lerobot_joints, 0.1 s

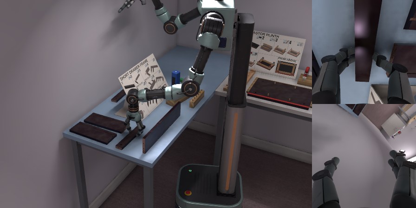R joints 49 14 107 60 -101 -73, 605 -135 601, 51 70 -51, -49 72 49, 120, tips 0 -69 146, 12 68 147, -12 67 146. L joints 11 10 71 10 -82 156, 469 317 17, 0 0 -100, 93 -36 0, 36, tips 0 27 144, 12 -26 146, -12 -26 146. Torso joints 932. Base. Camera 98 2089 1270, 12 -85 -51, -99 -14 0
{"right_j1.pos": 48.6, "right_j2.pos": 13.7, "right_j3.pos": 107.1, "right_j4.pos": 59.7, "right_j5.pos": -101.2, "right_j6.pos": -73.0, "right_grip.pos": 95, "right_thumb_x.pos": 0.0, "right_thumb_y.pos": -69.1, "right_thumb_z.pos": 145.5, "right_index_x.pos": 11.5, "right_index_y.pos": 67.6, "right_index_z.pos": 146.6, "right_middle_x.pos": -11.5, "right_middle_y.pos": 67.4, "right_middle_z.pos": 146.4, "left_j1.pos": 10.9, "left_j2.pos": 10.1, "left_j3.pos": 70.6, "left_j4.pos": 10.2, "left_j5.pos": -81.6, "left_j6.pos": 155.6, "left_grip.pos": 28, "left_thumb_x.pos": 0.0, "left_thumb_y.pos": 26.8, "left_thumb_z.pos": 144.5, "left_index_x.pos": 11.5, "left_index_y.pos": -25.7, "left_index_z.pos": 146.4, "left_middle_x.pos": -11.5, "left_middle_y.pos": -26.0, "left_middle_z.pos": 146.1, "t1.pos": 931.6, "forward.pos": 0.0, "left.pos": 0.0, "turn_left.pos": 0.0}

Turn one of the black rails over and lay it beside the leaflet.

{"right_j1.pos": 48.6, "right_j2.pos": 13.7, "right_j3.pos": 107.1, "right_j4.pos": 59.7, "right_j5.pos": -101.2, "right_j6.pos": -73.0, "right_grip.pos": 95, "right_thumb_x.pos": 0.0, "right_thumb_y.pos": -69.6, "right_thumb_z.pos": 145.2, "right_index_x.pos": 11.5, "right_index_y.pos": 68.4, "right_index_z.pos": 146.5, "right_middle_x.pos": -11.5, "right_middle_y.pos": 68.4, "right_middle_z.pos": 146.3, "left_j1.pos": 10.8, "left_j2.pos": 10.1, "left_j3.pos": 70.7, "left_j4.pos": 10.2, "left_j5.pos": -81.6, "left_j6.pos": 155.6, "left_grip.pos": 16, "left_thumb_x.pos": 0.0, "left_thumb_y.pos": -11.8, "left_thumb_z.pos": 124.2, "left_index_x.pos": 11.5, "left_index_y.pos": 7.2, "left_index_z.pos": 132.5, "left_middle_x.pos": -11.5, "left_middle_y.pos": 5.4, "left_middle_z.pos": 133.3, "t1.pos": 931.7, "forward.pos": 0.0, "left.pos": 0.0, "turn_left.pos": 0.0}
